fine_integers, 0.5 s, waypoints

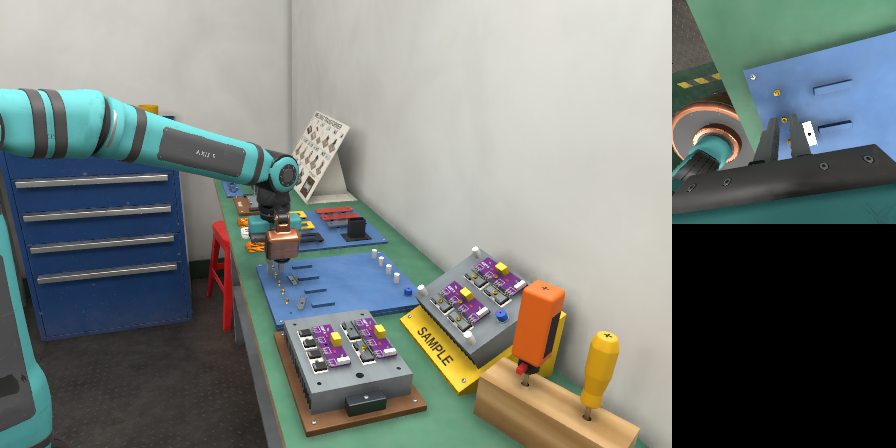R 580 -113 26, 0 0 -100, 73 -68 0, 15. Base. Camera -185 -689 497, 82 45 -36, 49 -87 3
57981,-11300,2578,-28753,-12591,29,1512,0,0,0

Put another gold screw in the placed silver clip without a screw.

58003,-11298,1763,-28753,-12591,29,612,10,4,-1
